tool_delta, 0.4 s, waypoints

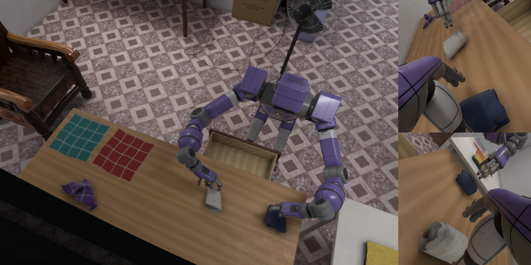R 66 1277 460, 4 94 -33, 94 -14 -30, 89, tips 15 -5 125, 24 99 126, 6 99 125, -10 40 66. L 424 1277 330, 0 100 0, 97 0 -24, 96, tips 15 12 123, 24 -106 124, 6 -106 125, -10 -40 66. Base. Camera 2184, 1 86 52, 100 -1 0

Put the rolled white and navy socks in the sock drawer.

R485534547510515478506t500496500i500503500m500504500r500500500 L493477536500499509500t500500500i500500500m501500500r500500500 B500500500
